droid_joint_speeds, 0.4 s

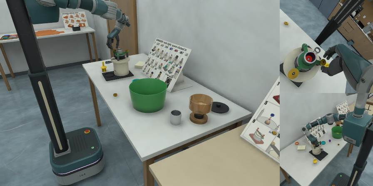R joints 72 -7 -98 48 107 -101 -134, 460 111 958, -1 0 -100, -98 -19 1, 31, tips 15 24 124, 24 69 126, 6 69 125, -10 40 66, -21 39 59. Torso joints 844. Base. Camera 29 -1288 1333, 36 80 -48, 90 -43 -4

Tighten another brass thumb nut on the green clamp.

[-0.05, -0.12, -0.07, -0.17, -0.13, -0.06, -0.33, 0.90, 0.000, 0.028, 0.000, 0.000, -0.023, 0.000, -0.001, -0.029, 0.000, 0.000, 0.000, 0.000, 0.000, 0.000, 0.000, 0.000, 0.000, 0.000, 0.000]
